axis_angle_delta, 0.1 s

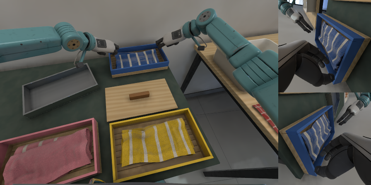R 753 -135 97, 63 14 -76, -21 98 0, 28, tips 15 25 124, 21 68 125, 4 68 125. L 689 154 98, 63 14 -77, -22 98 -1, 28, tips 15 -25 124, 21 -68 125, 4 -68 125. Base. Head 0 55. Camera 184 0 468, 57 0 -82, 0 -100 0

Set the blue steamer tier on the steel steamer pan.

right position: 0.0 0.0 -0.1; gripper: 2.8; thumb: 0.0 0.0 0.0; index: 0.0 0.0 0.0; middle: 0.0 0.1 -0.1
left position: 0.0 0.0 -0.2; gripper: 2.8; thumb: 0.0 0.0 0.0; index: 0.0 0.0 0.0; middle: 0.0 0.0 0.0
base: 0.0 0.0 0.0
